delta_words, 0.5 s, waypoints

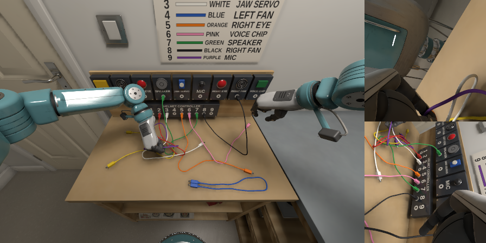R 272 298 314, 25 91 34, -82 1 57, 11, tips 15 28 124, 15 65 126, 6 44 75. L -76 430 267, 42 90 8, -19 0 98, 0, tips 14 -41 124, 17 -50 125, 6 -38 70. Base. Head 0 46. Camera 494, 0 72 70, 100 0 0

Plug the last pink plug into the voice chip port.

R close 1t501500500i500500500m500500500 L right 7 up 20 away 1 ccw 1t502486494i502514494m500502502 E501500
